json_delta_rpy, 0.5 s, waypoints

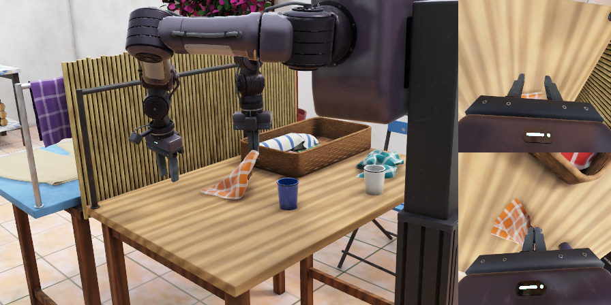R 478 -125 118, -1 -1 -100, -88 -48 1, 2. L 564 149 113, 7 -15 -99, 99 -13 9, 42. Camera -448 1068 583, 62 -72 -29, -77 -64 -5

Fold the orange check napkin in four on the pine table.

{"right": {"position": {"x": 2.6, "y": 2.1, "z": 15.2}, "rotation": {"roll": -0.1, "pitch": -1.5, "yaw": -0.7}, "grip": 0.03}, "left": {"position": {"x": -0.1, "y": -0.2, "z": -0.1}}}
